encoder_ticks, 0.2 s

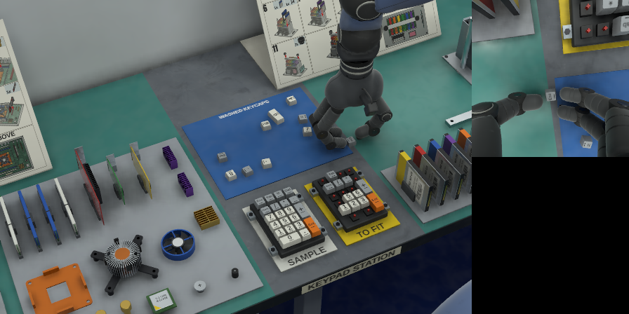R joints 107 23 -121 100 -64 11 79, 774 -86 858, 0 0 -100, 6 100 0, 23, tips 0 -23 159, 15 23 160, -15 21 160. Torso joints 654. Camera -237 438 1964, 67 -19 -72, -31 -95 -3
3262,2314,676,3185,1316,2171,2943,23,0,-23,159,15,23,160,-15,21,160,654

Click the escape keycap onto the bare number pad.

3265,2310,672,3182,1320,2175,2926,22,0,-23,159,15,21,160,-15,22,160,654
